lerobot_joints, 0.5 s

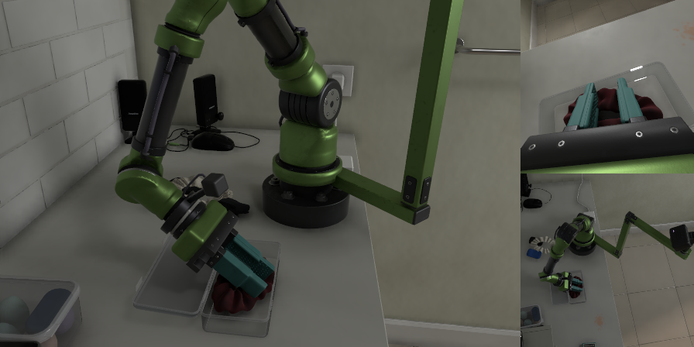R joints -14 38 -13 124 29 84 -12, 234 156 31, -47 66 -59, 81 58 0, 30. Camera 556 575 436, -56 -72 -42, -79 61 1
{"j1.pos": -14.1, "j2.pos": 38.3, "j3.pos": -13.3, "j4.pos": 123.9, "j5.pos": 29.5, "j6.pos": 84.0, "j7.pos": -12.0, "grip.pos": 32}

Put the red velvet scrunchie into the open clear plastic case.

{"j1.pos": -13.4, "j2.pos": 30.7, "j3.pos": -14.3, "j4.pos": 123.2, "j5.pos": 22.4, "j6.pos": 90.4, "j7.pos": -8.0, "grip.pos": 58}
